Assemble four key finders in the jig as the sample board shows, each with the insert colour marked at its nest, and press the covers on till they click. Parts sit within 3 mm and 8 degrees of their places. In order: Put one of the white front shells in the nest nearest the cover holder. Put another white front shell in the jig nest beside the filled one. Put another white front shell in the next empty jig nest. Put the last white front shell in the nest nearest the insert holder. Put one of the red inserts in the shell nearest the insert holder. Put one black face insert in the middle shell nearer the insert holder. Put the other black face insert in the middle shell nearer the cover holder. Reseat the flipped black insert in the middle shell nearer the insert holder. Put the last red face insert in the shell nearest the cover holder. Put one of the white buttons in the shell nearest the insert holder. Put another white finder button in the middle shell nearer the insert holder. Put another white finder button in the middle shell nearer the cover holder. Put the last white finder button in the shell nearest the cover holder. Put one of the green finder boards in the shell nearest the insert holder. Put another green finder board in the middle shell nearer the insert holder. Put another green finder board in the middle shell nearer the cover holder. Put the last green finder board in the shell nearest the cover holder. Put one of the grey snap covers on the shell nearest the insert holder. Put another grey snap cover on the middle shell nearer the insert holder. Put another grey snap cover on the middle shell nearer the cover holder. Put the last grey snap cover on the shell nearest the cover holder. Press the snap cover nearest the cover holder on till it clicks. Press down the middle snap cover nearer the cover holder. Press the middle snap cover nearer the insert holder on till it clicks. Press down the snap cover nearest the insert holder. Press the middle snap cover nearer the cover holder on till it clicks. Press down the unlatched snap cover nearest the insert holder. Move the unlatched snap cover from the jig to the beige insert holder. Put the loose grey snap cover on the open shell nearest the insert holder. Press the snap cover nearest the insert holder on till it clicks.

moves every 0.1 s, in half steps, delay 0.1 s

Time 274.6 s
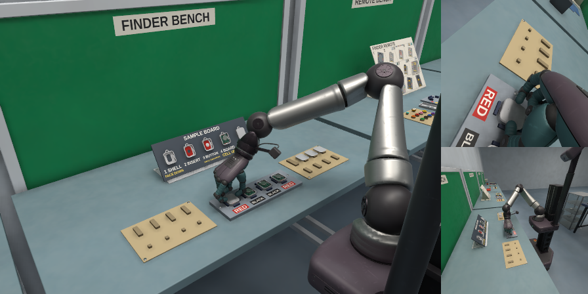C527 R505652460500600500417500444017t517524607i517568608m506545565r490543558l478541553e608568476

Rt499494500i499508500m500499507r500499503l500499503
Rr500500502l500500503
Rt500497500i500502500m500501502r500500502l500500502
Rt500499500r500500502
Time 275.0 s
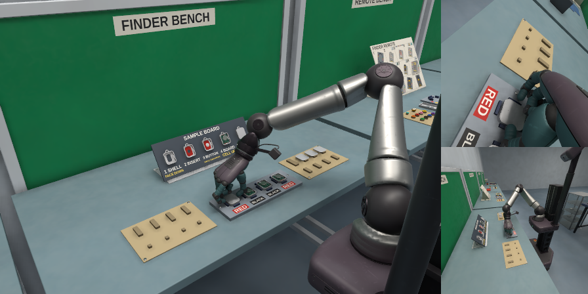C527 R505652460500600500417500444025t516519607i516575607m506543573r490542562l478540557e608568476

Rr500500502
Rl501500501
Rt500501500r500499501
Rl501499501
Rr500499501
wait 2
R504484503
R509470507500498500500t500498500i500501500
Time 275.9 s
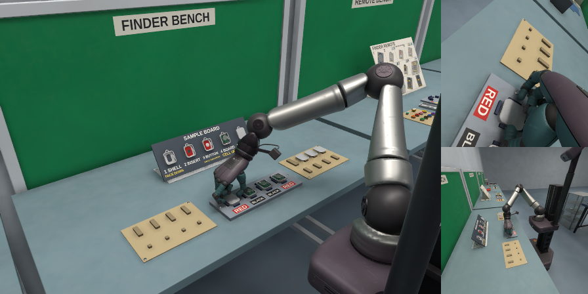C527 R505652460500600500417500444026t516519607i516576608m506544574r490541566l479539559e608568476

R532460529
R556460553
R581464579
R597472594500498500500e593530490
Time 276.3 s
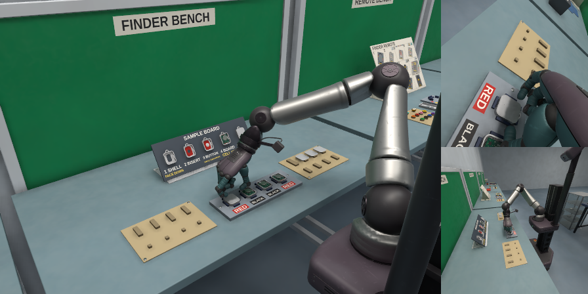C527 R508647463500600500417500444028t516517607i516576608m506544574r490541566l479539559e612567474

R605478604
R609486606
R611490608500498500500
R609494606
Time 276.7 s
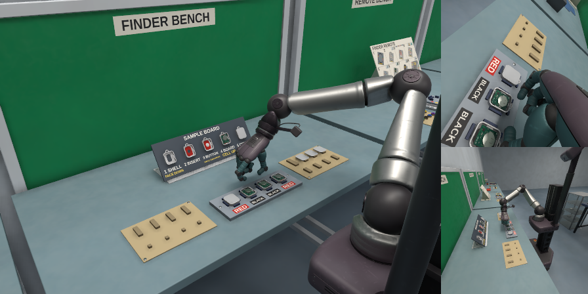C527 R524643479500600500418500443028t516517607i516577608m506544574r490541566l479539559e626572472

R609498606
R609500606500498498500
R609504606
R609506606500498498500
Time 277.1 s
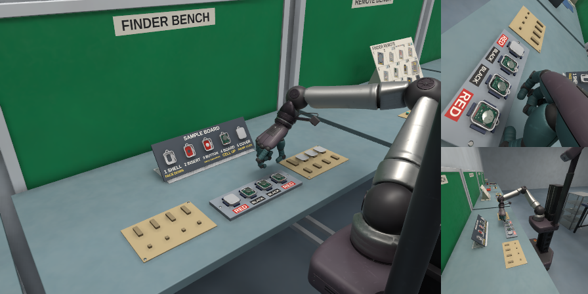C527 R540643496499600500418499443028t516517607i516577608m506544574r490541566l479539559e636577470

R609510606e527542508
R609514604500498500500
R602522599500498500500
R593528590
